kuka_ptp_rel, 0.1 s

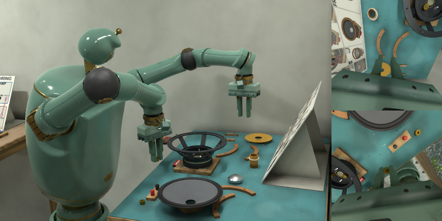R joints 136 21 -111 123 -93 80 -82, 395 -57 101, 0 1 -100, -46 -89 -1, 15. L joints 128 38 -108 73 144 -112 -32, 621 283 165, 0 0 -100, -98 18 0, 22. Torso joints 189. Base. Camera 939 -1210 616, -38 88 -27, 92 38 -7

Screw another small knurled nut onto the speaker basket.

R: PTP_REL {A1 0.42, A2 -2.89, A3 1.04, A4 -4.89, A5 1.44, A6 1.87, A7 -4.04}
R: GRIP(0.0)
